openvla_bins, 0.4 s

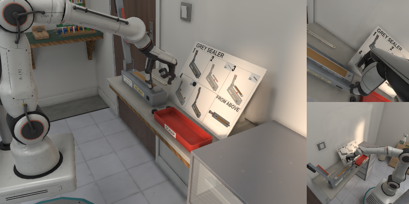R 34 -86 1193, 1 88 48, 88 -23 41, 49, tips 21 17 176, 22 113 176, 9 62 106, -14 57 94, -30 55 84. Base. Camera 592, 0 -88 -47

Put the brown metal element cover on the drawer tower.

103 106 159 129 128 130 59 129 135 116 129 121 116 128 128 128 128 128 128 128 128 128 128 128 128
